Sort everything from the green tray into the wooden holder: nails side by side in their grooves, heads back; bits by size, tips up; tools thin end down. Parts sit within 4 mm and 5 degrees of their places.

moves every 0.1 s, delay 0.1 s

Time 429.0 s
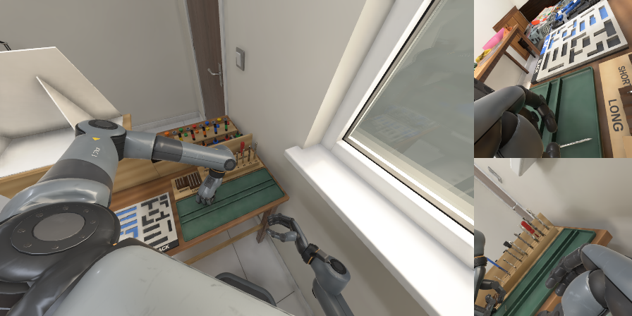C548 R533654296405518526529517594031t517523623i526570625m506570624r485570621e576615178 L469661327502600497556501583004t517468607i525439609m506456575r487460566e420565316 E520548

L493511508500501501500
L496511506
L499510502
L500507500
L500504500
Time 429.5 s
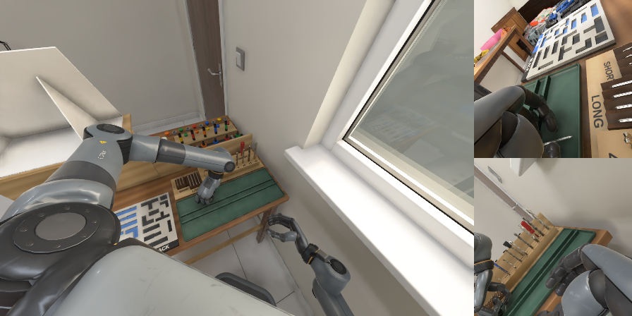C548 R533654296405518526529517594031t517523623i526570625m506570624r485570621e576615177 L467667330501600497556502583004t517468607i525439609m506456575r487460566e422568316 E520548

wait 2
Lt500497500i500503500
Lt500495500i500505500
hold
Lt500496500i500505500
Li500505500
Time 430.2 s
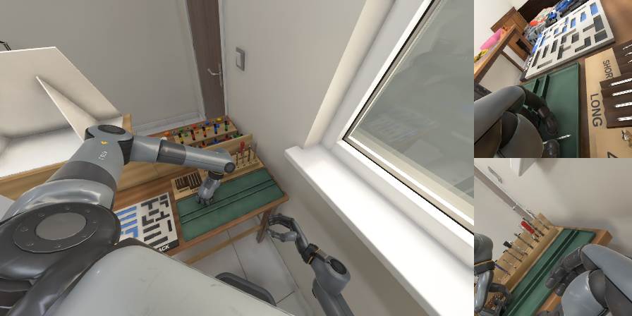C548 R533654296405518526529517594031t517523623i526570625m506570624r485570621e576615178 L467668330501600497556502583000t517464607i525443609m506456575r487460566e422569316 E520548

Lt500497500i500505500
Lt500497500i500504500
Lt500497500
Lt500501500
Lt501499499i500503498m500500499r500500499
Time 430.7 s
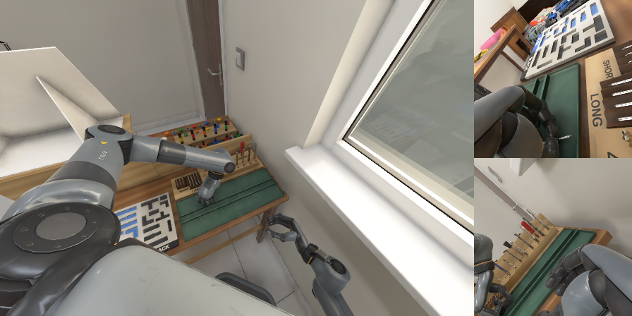C548 R533654296405518526529517594031t517523623i526570625m506570624r485570621e576615178 L467668330501600497556502583000t517461608i524449609m506456575r487460566e422569316 E520548

Lt501498498i500504497m500500497r500500497
Lt501496498
Lm500500497r500500497
Lm500500497r500500497
Lm500500497
